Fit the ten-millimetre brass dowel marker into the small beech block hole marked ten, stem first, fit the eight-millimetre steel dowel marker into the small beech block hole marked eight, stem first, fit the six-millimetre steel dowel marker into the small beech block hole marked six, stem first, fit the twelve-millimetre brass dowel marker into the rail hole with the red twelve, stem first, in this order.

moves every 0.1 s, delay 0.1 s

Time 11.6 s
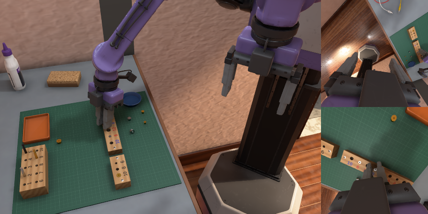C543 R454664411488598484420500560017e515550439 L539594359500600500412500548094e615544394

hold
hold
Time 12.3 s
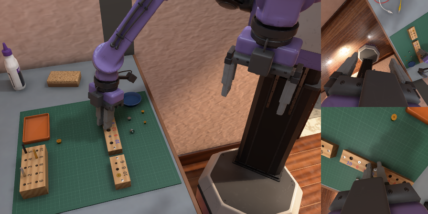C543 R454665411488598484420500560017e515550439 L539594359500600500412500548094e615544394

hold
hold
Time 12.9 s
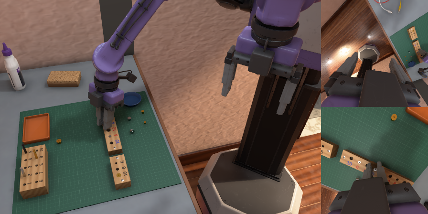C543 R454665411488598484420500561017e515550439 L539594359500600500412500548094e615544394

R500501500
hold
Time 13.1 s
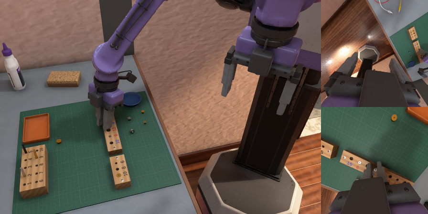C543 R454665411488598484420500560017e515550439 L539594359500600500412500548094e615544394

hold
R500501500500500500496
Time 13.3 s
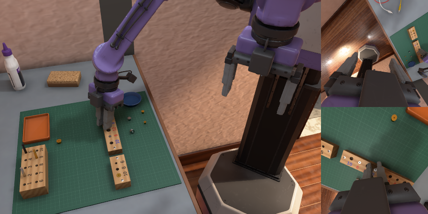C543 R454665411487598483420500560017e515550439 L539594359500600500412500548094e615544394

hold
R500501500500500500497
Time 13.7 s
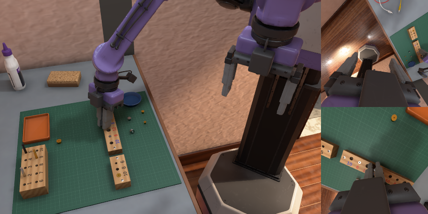C543 R454665411487598484420500560010e515550439 L539594359500600500412500548094e615544394

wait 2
R500500500
R500499500
R500498500
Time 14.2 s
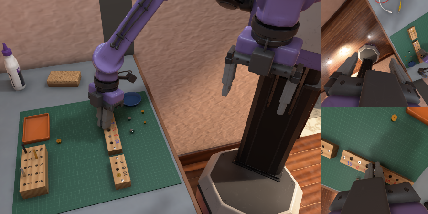C543 R454665411487598484420500560009e515550439 L539594359500600500412500548094e615544394

hold
R500497500
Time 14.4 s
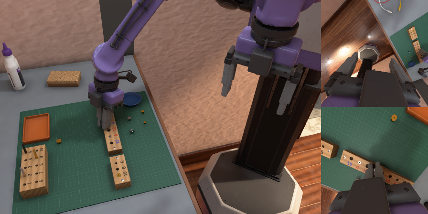C543 R454664411488598484420500560009e515550439 L539594359500600500412500548094e615544394

R500497500
hold
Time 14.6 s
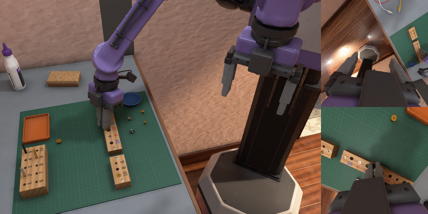C543 R454664411487598484420500560009e515549439 L539594359500600500412500548094e615544394

R500498500
R500498500
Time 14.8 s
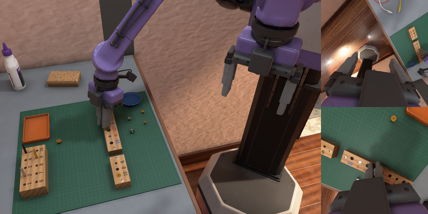C543 R454664411487598483420500560009e515549439 L539594359500600500412500548094e615544394

R500497500
R500496500
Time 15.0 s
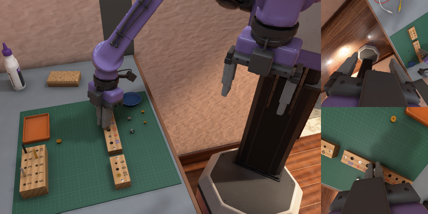C543 R453663410487598483420500560009e515549439 L539594359500600500412500548094e615544394

R500495500
R500496500
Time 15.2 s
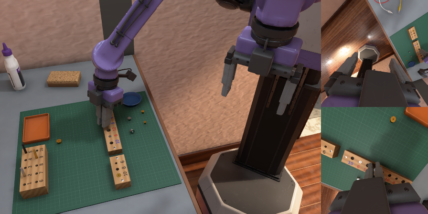C543 R453663411487598483420500560009e515549440 L539594359500600500412500548094e615544394

hold
hold
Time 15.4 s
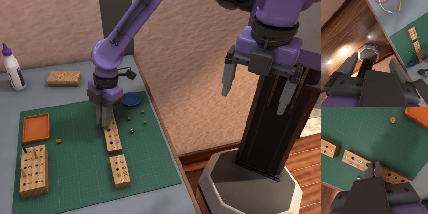C543 R453662411487598484420500560009e516548440 L539594359500600500412500548094e615544394

hold
R505500501499500501500
R508500502
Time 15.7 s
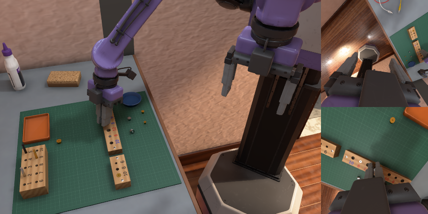C543 R453662411487598484420500560009e516548440 L539594359500600500412500548094e615544394

R508501502499500501500
R504502501
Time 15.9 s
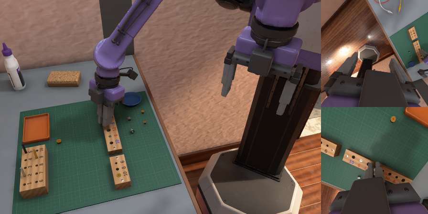C543 R455662411487598483420500560009e516547440 L539594359500600500412500548094e615544394

R501503501
R500503500
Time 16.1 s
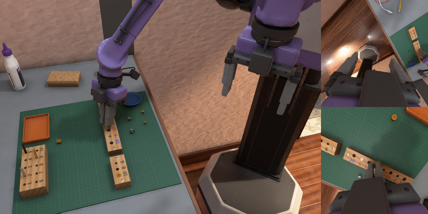C543 R456662411486597482420500561009e516546441 L539594359500600500412500548094e615544394

R500503500
hold
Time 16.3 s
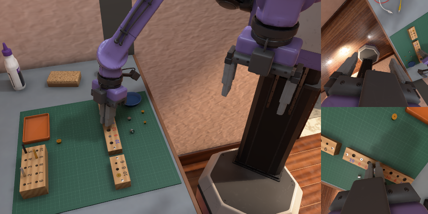C543 R456663411486597482420500561009e516547441 L539594359500600500412500548094e615544394

R500496500
R501491498500499500500
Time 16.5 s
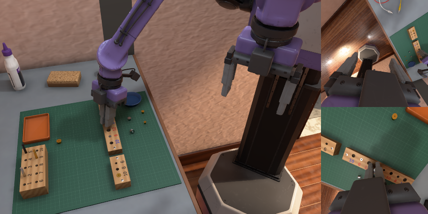C543 R456663411486597482420500561009e516547441 L539594359500600500412500548094e615544394

R503486489500497500500
R507486476500494500500
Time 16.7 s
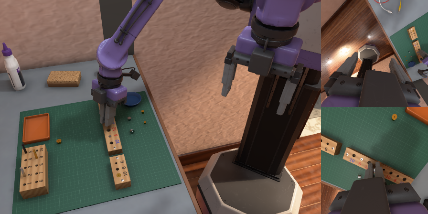C543 R456662411486597482420500560009e517546441 L539594359500600500412500548094e615544394

R510487461500492500500e516505485
R513490451500491499500
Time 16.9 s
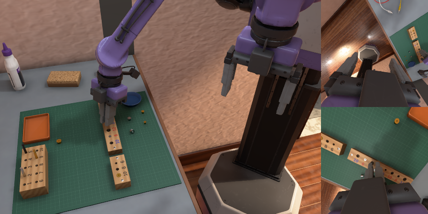C543 R457659407487597482418500558009e519546440 L539594359500600500412500548094e615544394

R515493445500491499500
R515497443500491500500
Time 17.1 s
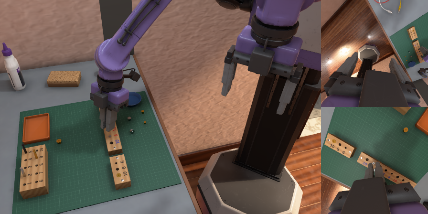C543 R459657399488598481415500553009e522547436 L539594359500600500412500548094e615544394

R515501445500492500500
R514504448500492500500
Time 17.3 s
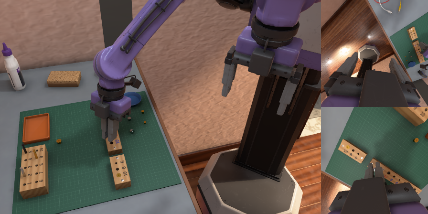C543 R462656388490598481412500548009e524550433 L539594359500600500412500548094e615544394

R512507456500492500500
R510510465500492500500
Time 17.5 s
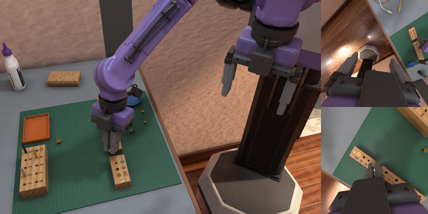C543 R464657378491598481410500543009e525555429 L539594359500600500412500548094e615544394

R506510478500494500500
R503508488500496500500
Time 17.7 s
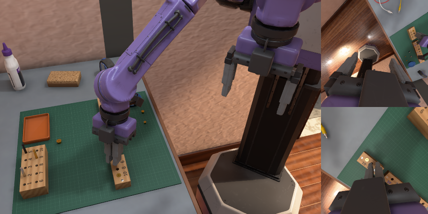C543 R466658371492598481408500538009e525559427 L539594359500600500412500548094e615544394

hold
R500501499
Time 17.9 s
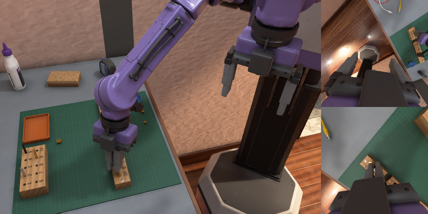C543 R467660368493598481407500536009e524562426 L539594359500600500412500548094e615544394

R500500500499500500500
hold
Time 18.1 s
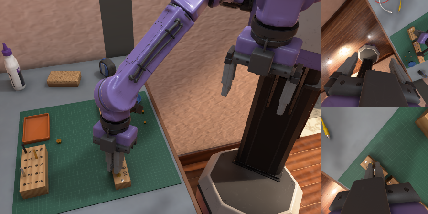C543 R467660368493598481406500535009e524562426 L539594359500600500412500548094e615544394

hold
R500501500500500500497
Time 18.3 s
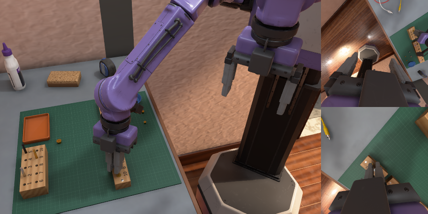C543 R467661368493598480406500535009e524562426 L539594359500600500412500548094e615544394

R500502500500500500504
R500503500
